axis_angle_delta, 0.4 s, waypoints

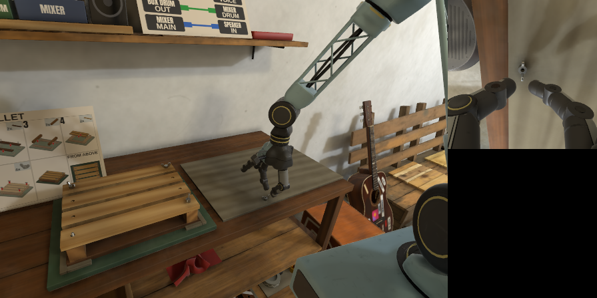R 535 63 56, 1 1 -100, 98 18 1, 16, tips 0 -21 176, 30 124 157, 0 19 178, -30 124 157. Base. Camera -59 470 546, 84 -32 -45, -33 -94 6

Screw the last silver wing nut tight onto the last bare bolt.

position: 0.0 0.1 -2.3; rotation: -0.01 0.01 1.00 0.5; gripper: 0.0; thumb: 0.0 0.9 -0.3; index: 0.0 -0.4 0.4; middle: 0.0 -1.3 -0.4; ring: 0.0 -0.4 0.4
base: 0.0 0.0 0.0
